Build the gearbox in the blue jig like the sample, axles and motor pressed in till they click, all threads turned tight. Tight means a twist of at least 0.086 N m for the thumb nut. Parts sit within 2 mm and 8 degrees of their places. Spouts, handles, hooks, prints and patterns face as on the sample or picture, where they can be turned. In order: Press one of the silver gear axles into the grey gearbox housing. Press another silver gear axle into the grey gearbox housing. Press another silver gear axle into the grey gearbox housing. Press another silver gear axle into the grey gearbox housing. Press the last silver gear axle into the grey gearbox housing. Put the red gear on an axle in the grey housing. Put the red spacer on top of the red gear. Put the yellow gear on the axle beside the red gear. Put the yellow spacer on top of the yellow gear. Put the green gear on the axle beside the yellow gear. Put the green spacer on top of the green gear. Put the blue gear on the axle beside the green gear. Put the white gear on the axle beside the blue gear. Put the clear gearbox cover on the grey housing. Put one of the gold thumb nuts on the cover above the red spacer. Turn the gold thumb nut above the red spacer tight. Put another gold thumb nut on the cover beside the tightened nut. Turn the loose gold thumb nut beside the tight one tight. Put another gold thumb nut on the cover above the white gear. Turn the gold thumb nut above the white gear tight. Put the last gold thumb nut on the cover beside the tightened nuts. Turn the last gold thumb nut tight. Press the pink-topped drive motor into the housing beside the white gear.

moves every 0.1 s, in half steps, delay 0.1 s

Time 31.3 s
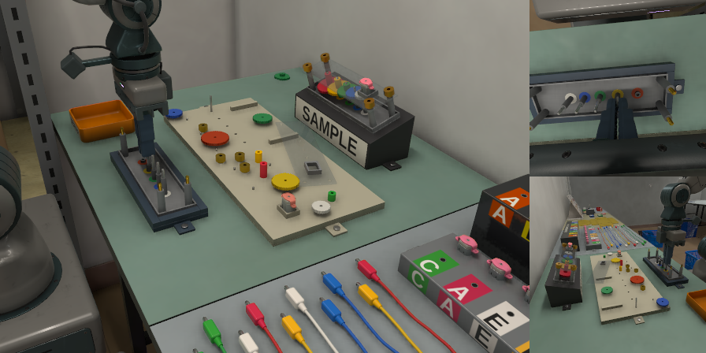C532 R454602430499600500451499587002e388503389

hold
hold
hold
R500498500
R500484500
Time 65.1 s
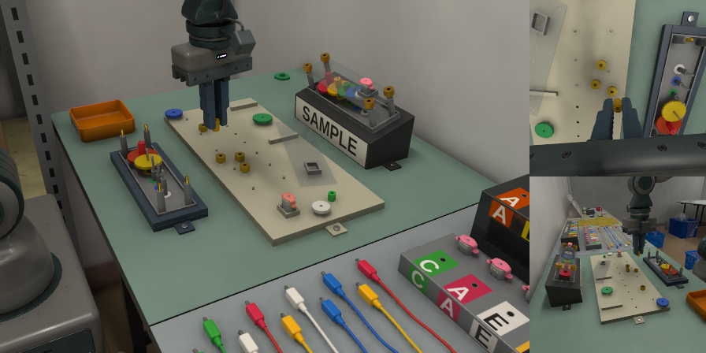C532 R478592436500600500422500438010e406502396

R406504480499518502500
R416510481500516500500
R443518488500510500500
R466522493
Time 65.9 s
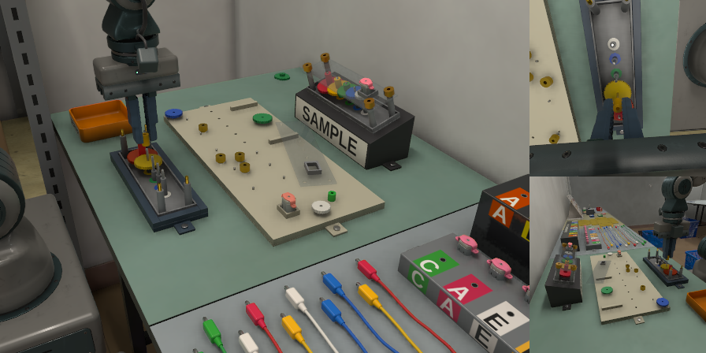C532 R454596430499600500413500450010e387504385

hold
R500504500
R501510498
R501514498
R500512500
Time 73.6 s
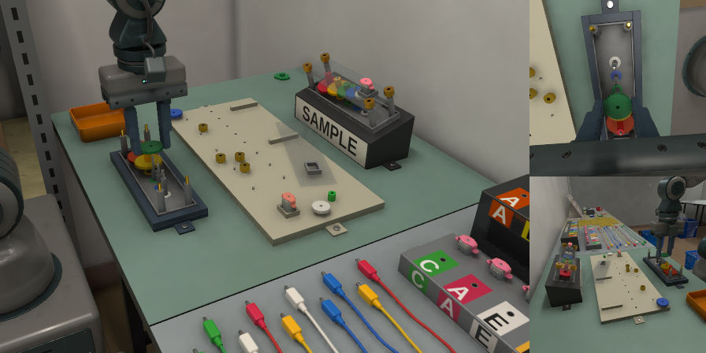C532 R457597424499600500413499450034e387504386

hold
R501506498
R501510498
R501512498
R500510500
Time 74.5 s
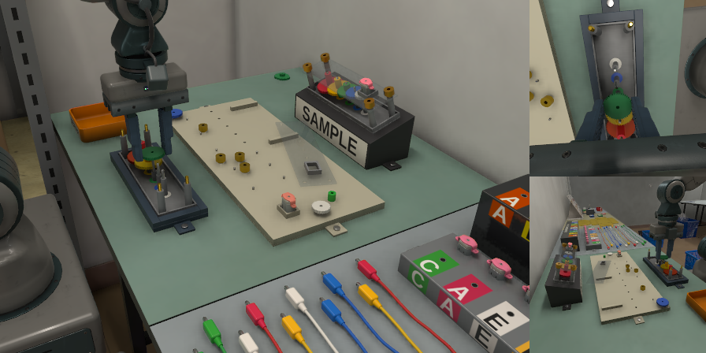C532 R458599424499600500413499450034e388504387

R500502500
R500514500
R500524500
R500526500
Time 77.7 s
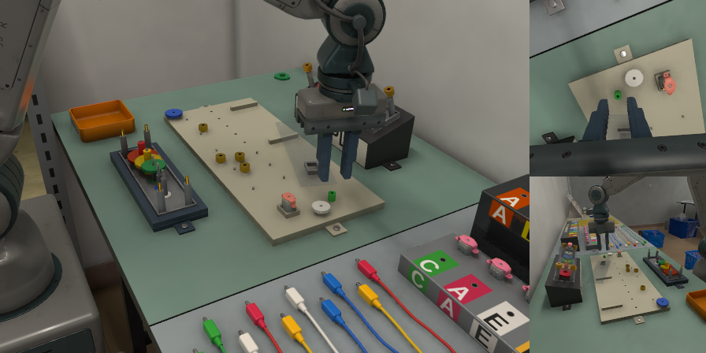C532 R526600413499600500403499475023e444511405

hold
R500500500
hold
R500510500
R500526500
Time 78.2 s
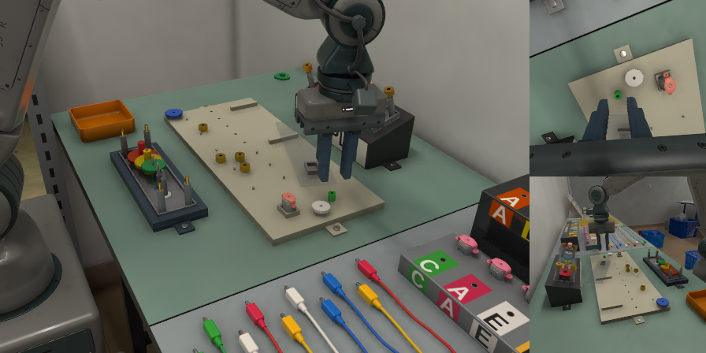C532 R525600413499600501403499475023e444511404

R500538500
R500538500
R500530500
R500518500
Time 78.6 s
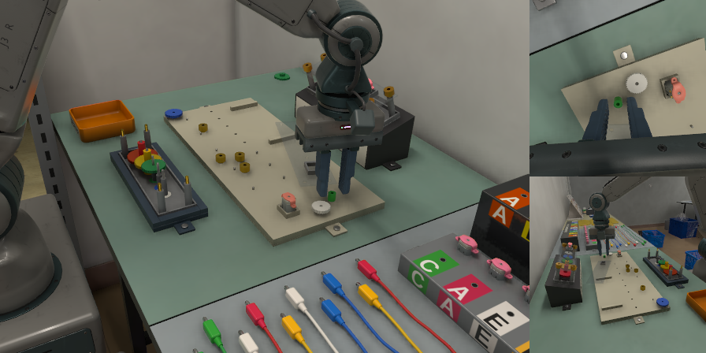C532 R525607413499600501403499475023e446512405

hold
hold
R500498500500500500477
hold
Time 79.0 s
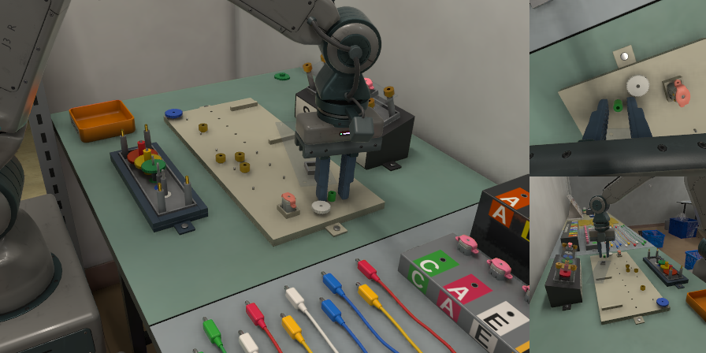C532 R525609413499600501403499475023e447512405

hold
hold
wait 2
R500484500
R498464499
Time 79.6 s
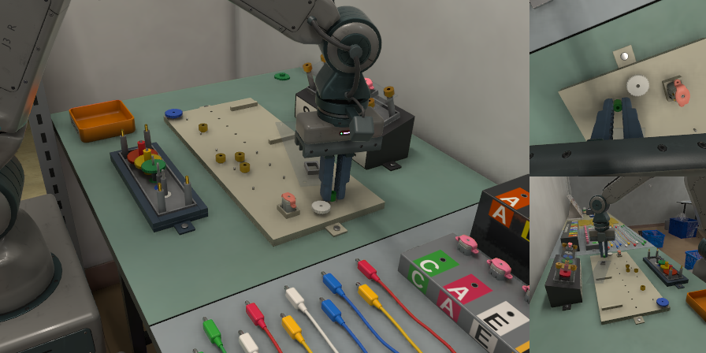C532 R525609413499600501403499475010e447512405

R491440501
R478430503
R448438511500496500500
R419460516500492500500
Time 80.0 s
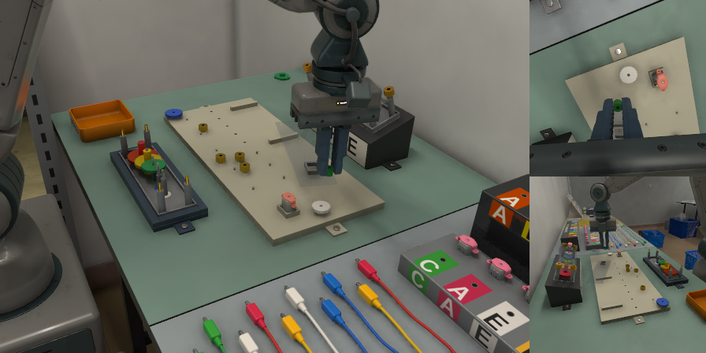C532 R522596414499600501403499474010e442510404

R400482518500490500500
R396494517500488500500
R393498518499488502500
R395500519499486502500
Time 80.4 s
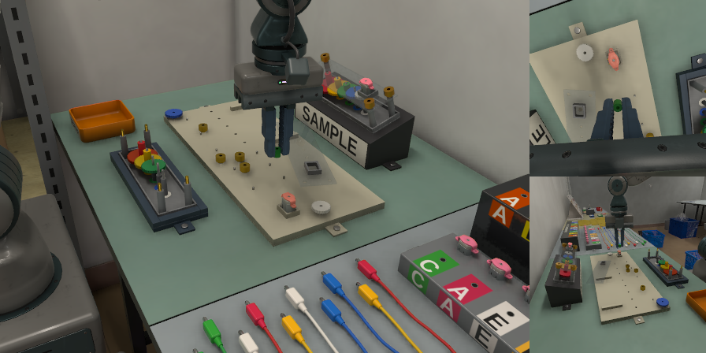C532 R502593417500600501406500467010e424504400

R395500519499486502500
R394500516500486500500
R393498518500486500500
R396500517501488503500
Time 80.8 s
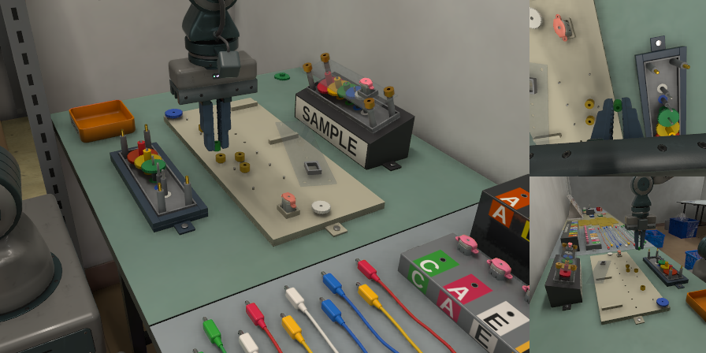C532 R480593421500600500409500458010e405502394

R402504517501488503500
R413508516499490502500
R439516512
R467522506e480502498
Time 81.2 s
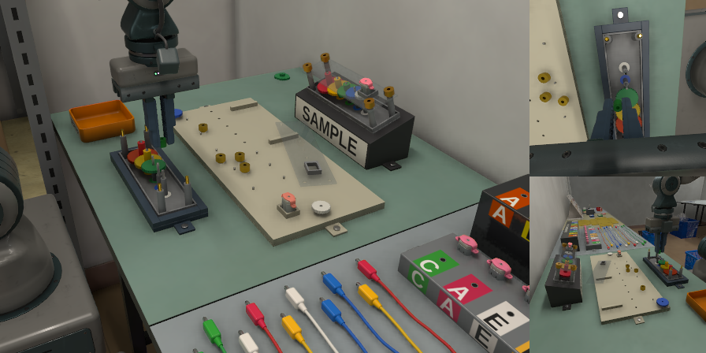C532 R460594424500600500413500451010e389503387

R487516502
hold
hold
hold
R500506500
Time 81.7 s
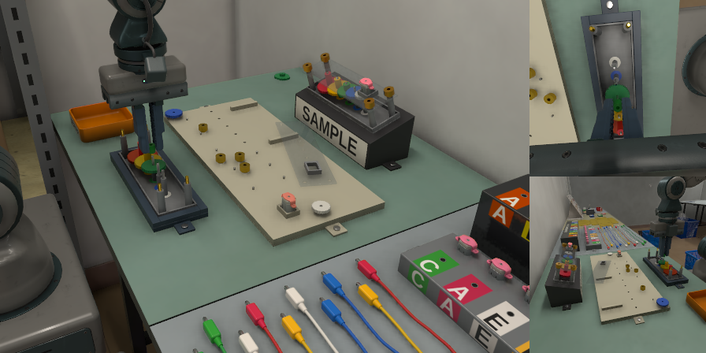C532 R458597424499600500413499451010e387504386

R501512498
R501512498
R500510500
hold
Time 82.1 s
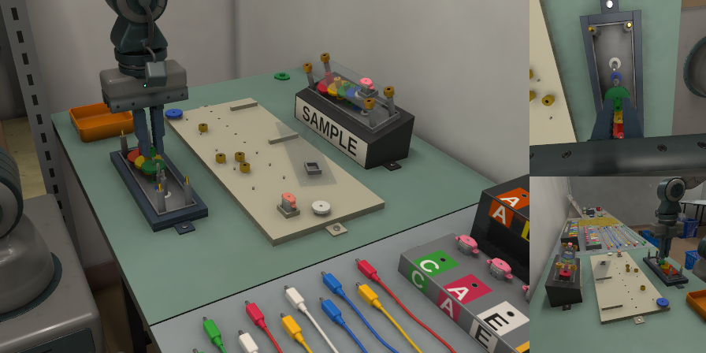C532 R458598424499600500413499451010e388504387

hold
hold
R500508500
R500514500
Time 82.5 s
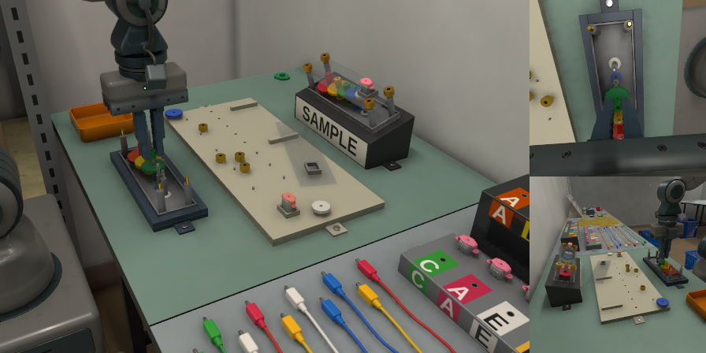C532 R458599424499600500413499451010e388504387

R500514500
R500510500
R500508500
R500504500500500500510
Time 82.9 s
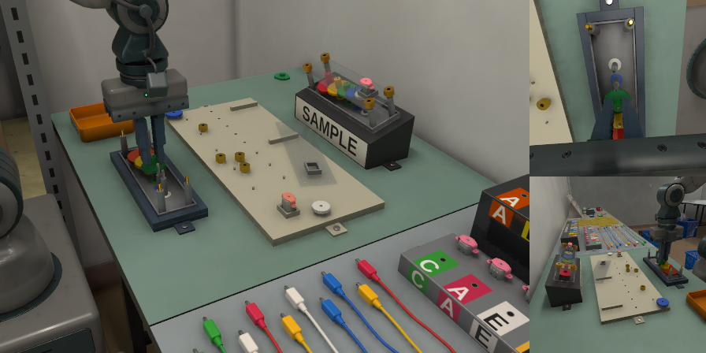C532 R458602424499600500413499451010e389503387

R500500500500500500508
R500496500
R501482498
R501464504
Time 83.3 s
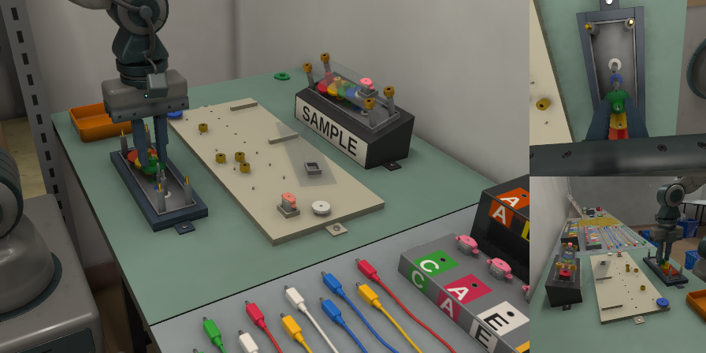C532 R458602424499600500413499451018e389503387

R500454532
R499456563500500500525
R498474592
R497494608
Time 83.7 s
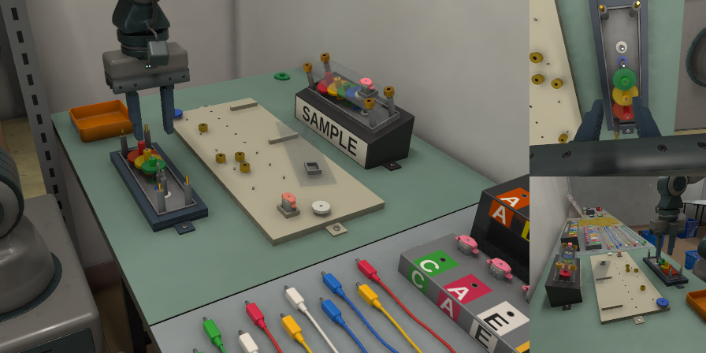C532 R457593433499600500413499451043e389503387

R498504617
R498506617
R496506616
R497508615
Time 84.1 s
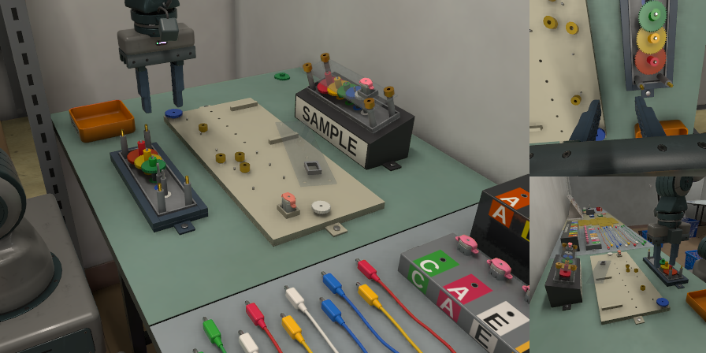C532 R457593456499600499413499451043e401502395

R497512608
R499520594
R500528565
R500532534
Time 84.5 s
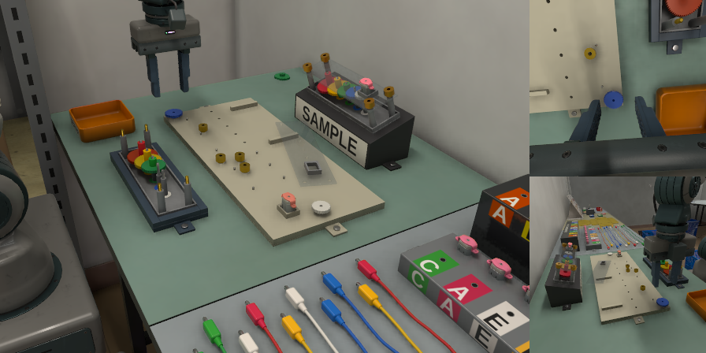C532 R456597477499600499413498451043e415503407

R499520510
R499508502
hold
hold
hold
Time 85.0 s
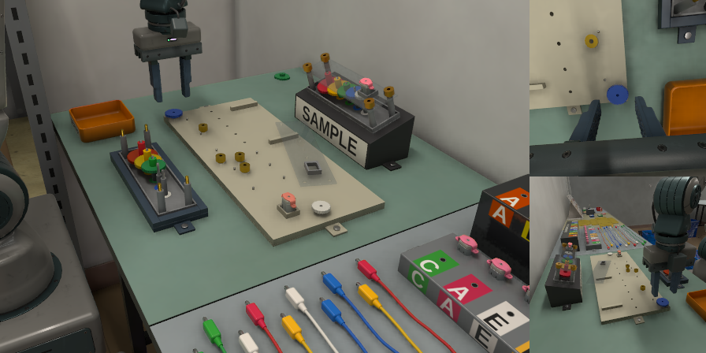C532 R456600480499600499413499451043e419504410

hold
R500516500
R500534500
R500542500
R501538498
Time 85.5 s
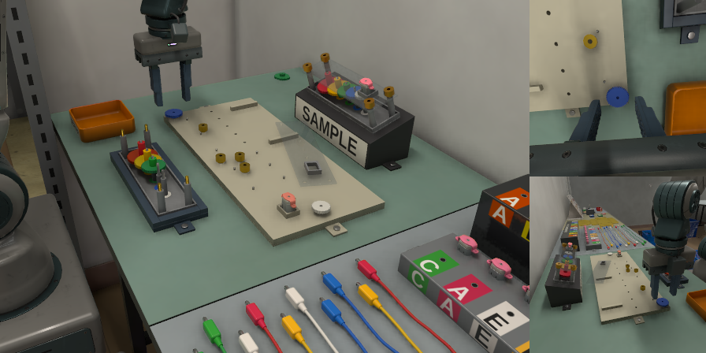C532 R456603480499600499413499451043e420504411

R500522500
R500510500
hold
hold
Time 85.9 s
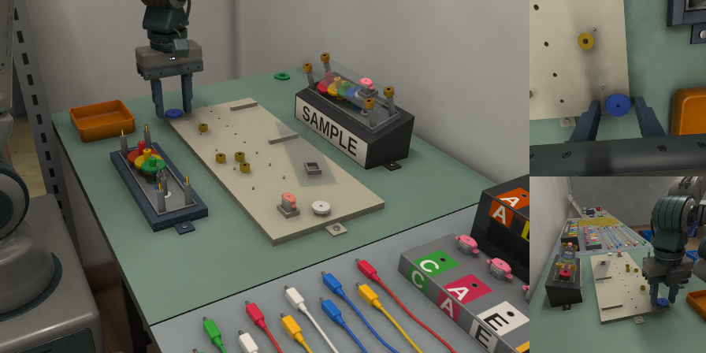C532 R456609480499600499413499451043e422505413

R500500500500500500460
R500500500500498500460
R500500500500498500469
hold
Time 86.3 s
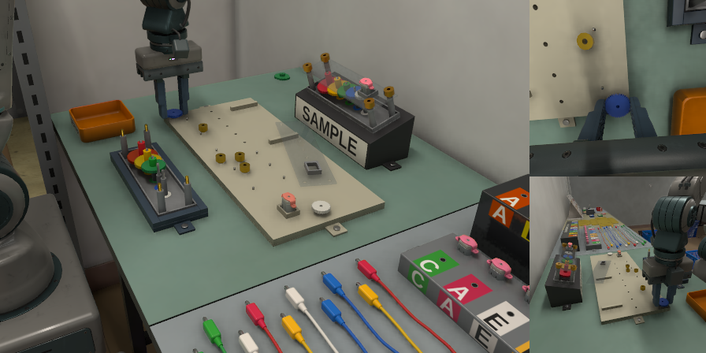C532 R456609480499600499413499450030e422505413

hold
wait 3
R500482500
R501462498
R502436488
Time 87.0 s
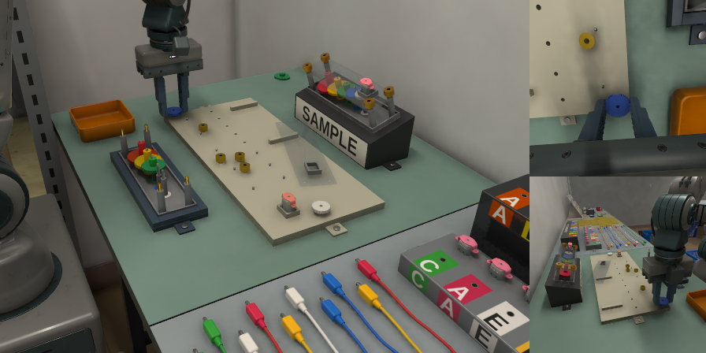C532 R456607480499600499413499450030e422505413

R503426472
R504438440
R505464411
R507486393
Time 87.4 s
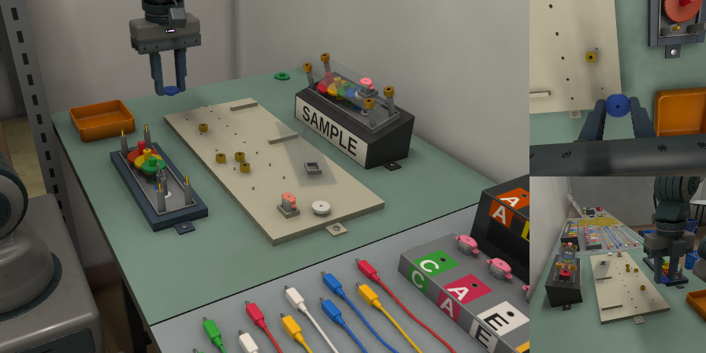C532 R457594471499600500413499450030e414503405

R508496389
R508500389
R508500389
R507500387
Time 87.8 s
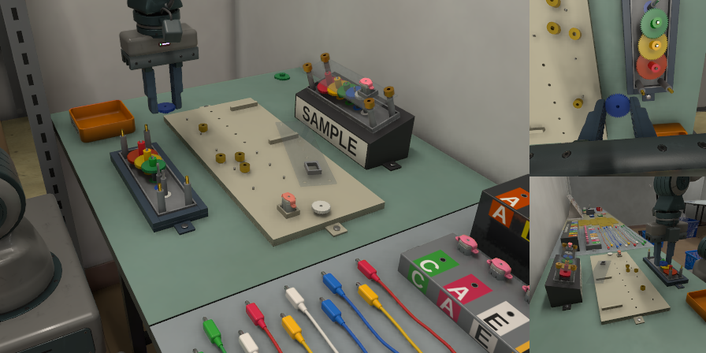C532 R458593449499600500413499450030e400502394

R508500389
R508502396
R507508406
R505518432
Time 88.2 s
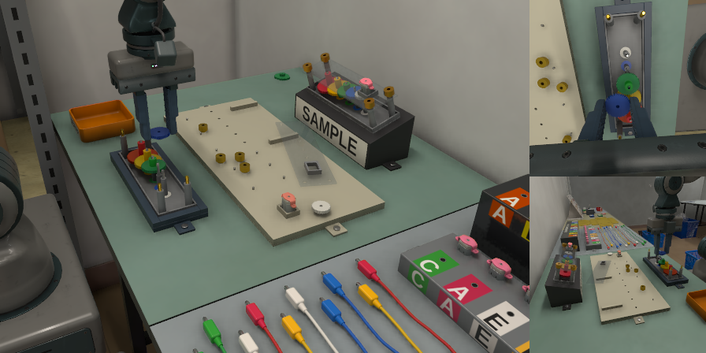C532 R460593427499600501413499450030e389503388

R502522461
R503516484
hold
hold
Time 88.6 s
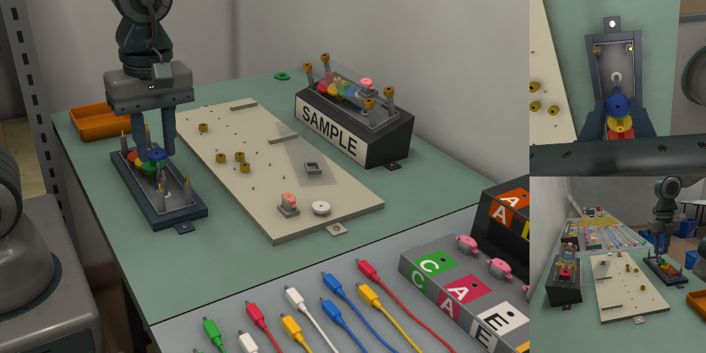C532 R461597419499600500413499450030e387504386

hold
R499506502
R499512502
R500512500
R500510500
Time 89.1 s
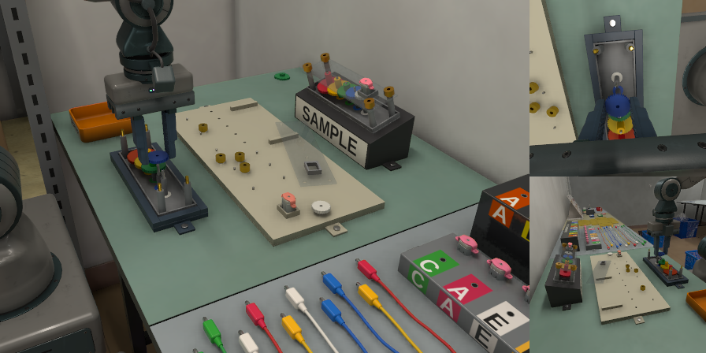C532 R461598419499600500413499450030e388504387

R500506500
hold
hold
R500510500
R500520500
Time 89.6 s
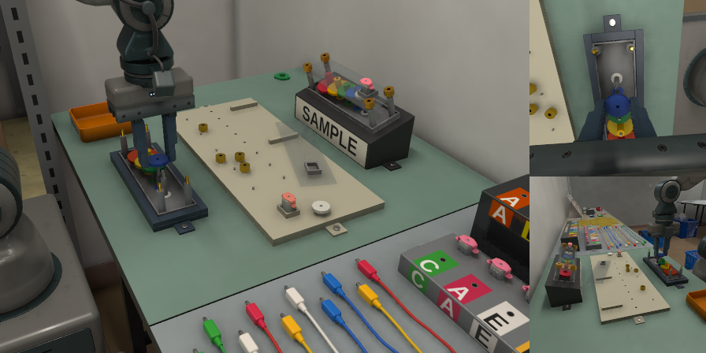C532 R461599419499600500413499450030e388503387

R500520500
R500514500
R500510500
R500506500500502500510
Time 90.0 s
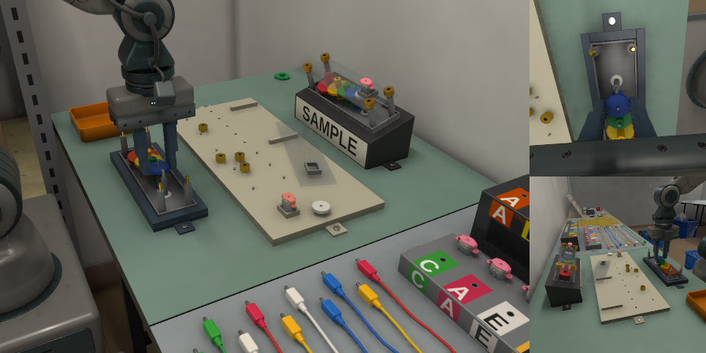C532 R460603419499600500413499450030e390503388

R500500500500502500508
hold
hold
R501498498
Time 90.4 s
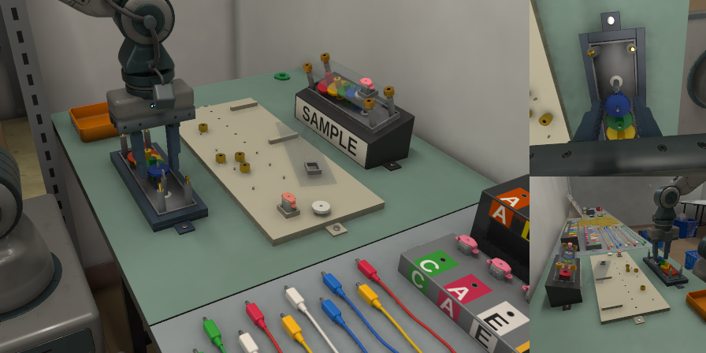C532 R460603419499600500413499451038e390503388

R501482498
R503466499
R520450496500498500500
R543448491500496500500
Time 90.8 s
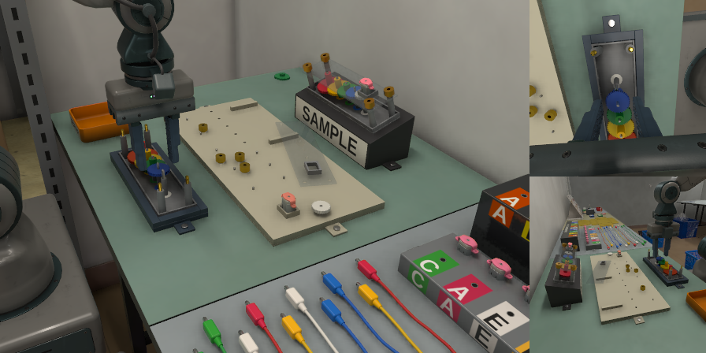C532 R461599419499600500413499451038e389503387

R573466482500492500500
R596488476500488500500
R607502475500486500500
R609504474500484500500
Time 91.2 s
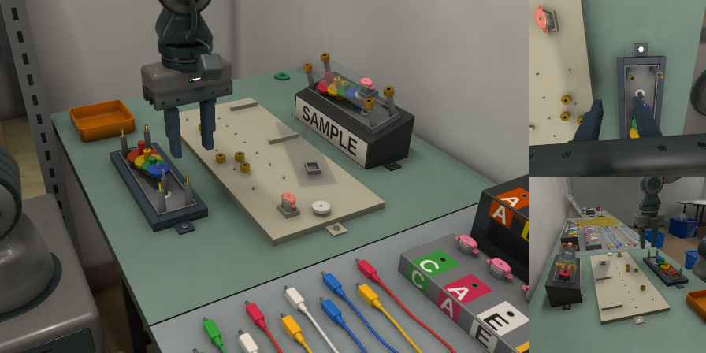C532 R477593415499600500416499445038e397502390

R607504474501484498500
R609506474501484498500
R607506475501482498500
R605506475500482500500
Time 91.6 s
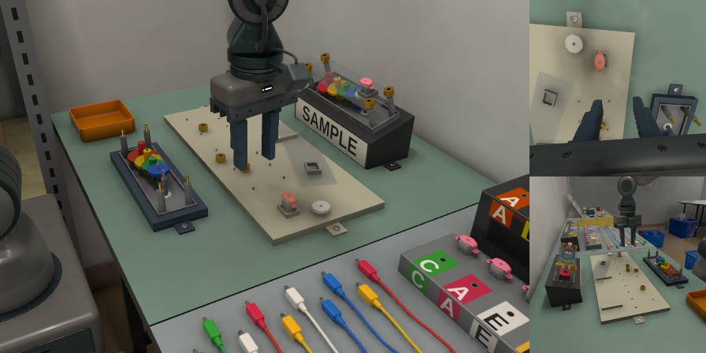C532 R500594410499600501423500436038e417502397

R598514477500484500500
R585522479501484498500
R555528486501486498500
R527528494501488498500
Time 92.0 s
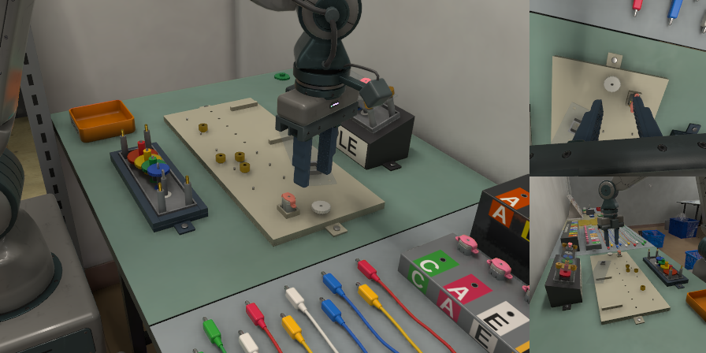C532 R519597406499600501432500427038e436507402

R511518499499492497500
R503508499
hold
hold
